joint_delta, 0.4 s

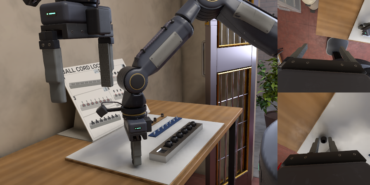R joints -25 64 5 79 -30 50 12, 496 50 34, 0 0 -100, 60 -80 1, 31. L joints -4 9 -14 92 -18 77 -6, 418 342 297, 0 0 -100, 0 -100 0, 110. Torso joints 507. Camera 151 675 369, 45 -87 -20, -89 -45 -5

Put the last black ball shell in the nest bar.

R500501500500500501500483
